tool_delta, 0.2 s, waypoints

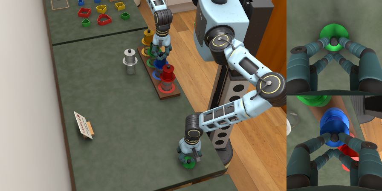R 88 958 1130, 0 100 0, 98 0 -20, 10, tips 18 -12 130, 19 14 130, -19 4 130, -19 -6 130. L 189 1105 644, 0 100 0, -97 0 -22, 15, tips 19 15 131, 19 -16 131, -19 -8 132, -19 6 132. Base. Camera 1128, 0 74 67, 100 0 0

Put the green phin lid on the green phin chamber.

R500500500500500500501t500498500i500501501m500502500r500499500 L500500500500500500485t500487495i500519492m500518490r500482489
